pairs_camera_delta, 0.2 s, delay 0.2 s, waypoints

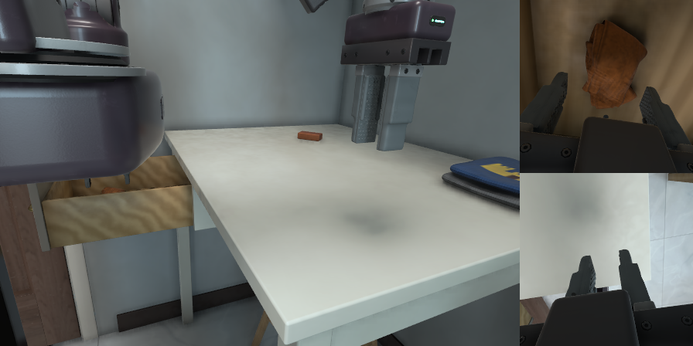R 129 -42 333, -3 95 31, 39 30 -87, 30. L -411 20 818, -3 95 31, 92 -9 37, 85. Base. Camera 975, 3 -95 -32

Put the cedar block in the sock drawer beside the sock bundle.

R: position x=+1 y=+1 z=+0 rotation rx=+0.1 ry=+0.0 rz=+0.1 | L: position x=+15 y=-106 z=-32 rotation rx=-0.4 ry=-0.6 rz=-0.4 | base forward=+1 left=+0 turn_left=+0.0
